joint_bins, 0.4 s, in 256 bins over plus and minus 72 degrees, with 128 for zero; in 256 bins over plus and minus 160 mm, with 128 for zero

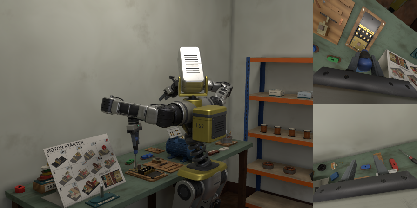R joints 134 73 -111 124 -109 69 56, 484 -291 424, 78 0 -62, 0 -100 0, 50. L joints 99 24 -106 99 -78 77 -91, 411 54 194, -9 -4 -100, -30 95 -1, 32. Torso joints 471. Base. Camera -972 1449 717, 65 -75 -14, -75 -66 0

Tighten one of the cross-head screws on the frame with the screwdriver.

128 128 128 128 128 128 128 117 133 131 122 136 125 116 219 53 128 128 128 128
